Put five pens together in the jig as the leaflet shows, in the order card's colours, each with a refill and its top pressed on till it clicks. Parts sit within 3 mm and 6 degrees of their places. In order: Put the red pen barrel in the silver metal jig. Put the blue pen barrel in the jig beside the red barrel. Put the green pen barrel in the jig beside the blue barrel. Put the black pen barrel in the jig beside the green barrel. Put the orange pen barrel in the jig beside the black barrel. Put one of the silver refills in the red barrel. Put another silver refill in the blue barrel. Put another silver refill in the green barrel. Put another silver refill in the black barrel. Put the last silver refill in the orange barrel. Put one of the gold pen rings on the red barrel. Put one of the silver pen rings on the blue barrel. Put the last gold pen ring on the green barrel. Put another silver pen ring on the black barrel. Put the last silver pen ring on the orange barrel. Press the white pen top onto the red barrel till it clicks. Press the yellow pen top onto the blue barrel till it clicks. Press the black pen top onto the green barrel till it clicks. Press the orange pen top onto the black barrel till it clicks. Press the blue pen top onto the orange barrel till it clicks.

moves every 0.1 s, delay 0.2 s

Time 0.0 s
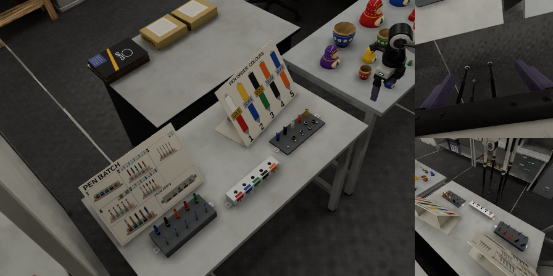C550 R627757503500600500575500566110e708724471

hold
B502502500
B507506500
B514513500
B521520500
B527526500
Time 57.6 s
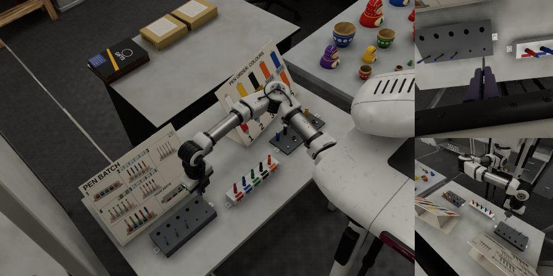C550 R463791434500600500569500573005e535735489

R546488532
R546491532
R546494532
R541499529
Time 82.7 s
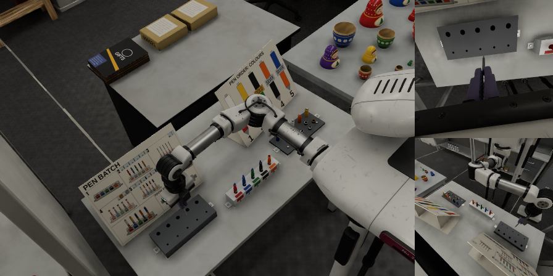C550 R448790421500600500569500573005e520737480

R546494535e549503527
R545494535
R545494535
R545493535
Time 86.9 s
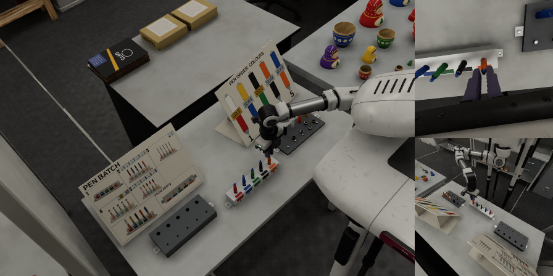C550 R523814482500600500569500573026e613753492

R500498500
R502492502500501500500
R506484506500502500500
R515481516500505500500
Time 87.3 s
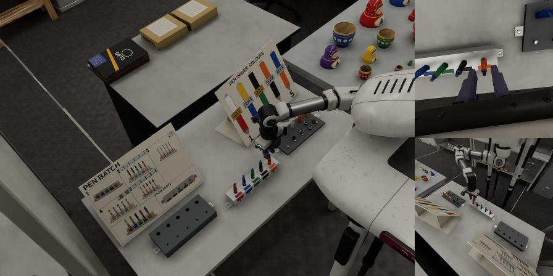C550 R524812483500600500569500572027e614752492

R524483527500509500500
R531489535500511500500
R535495539500513500500
R536501540500513500500
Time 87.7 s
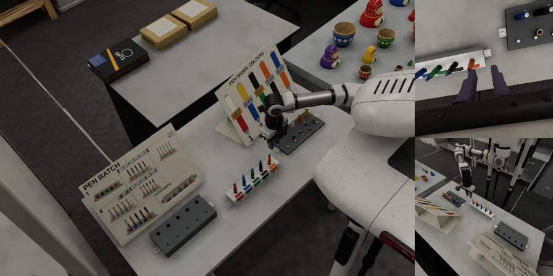C550 R532806493500600500577500564027e622749487

R536506540500513500500
R535512540500513500500
R533516538500512499500
R527522530500510499500
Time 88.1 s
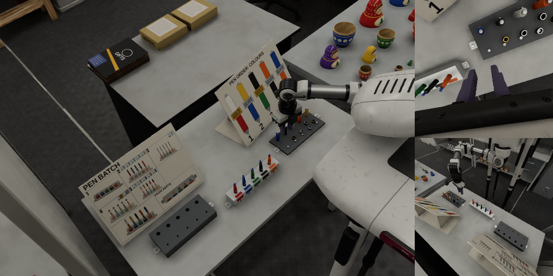C550 R548809512500600499588501547027e632750480

R519525522501507500500e506515495
R511524512501504500500
R505519506
R501511502
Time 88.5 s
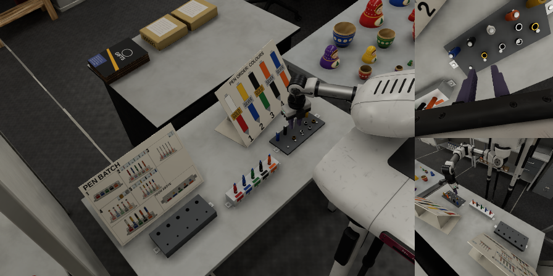C550 R555817520500600500592500539027e635756478

hold
hold
hold
R498506499
R496513499
